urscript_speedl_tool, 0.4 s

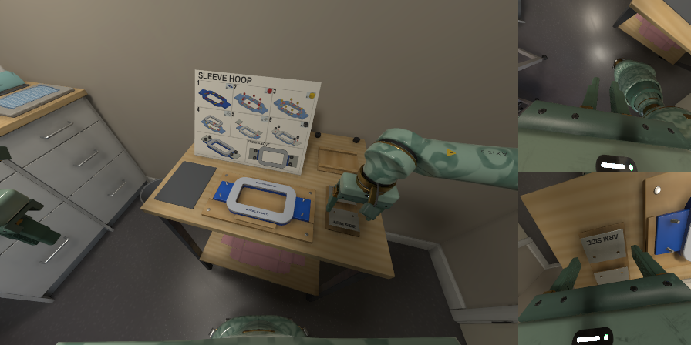R 244 420 232, 0 100 0, -97 0 26, 92. L -399 316 121, 0 100 0, 100 0 1, 20. Base. Head -1 48. Camera 474, 0 75 66, 100 0 0

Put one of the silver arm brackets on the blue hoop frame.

speedl(in_tool([0.011, 0.003, 0.045, 0.00, 0.00, 0.00]), a=5) # right
rq_move(42) # right
speedl(in_tool([0.000, 0.000, 0.000, 0.00, 0.00, 0.00]), a=5) # left
rq_move(208) # left
set_base([0.000, 0.000, 0.000])
set_head([0.00, 0.00])
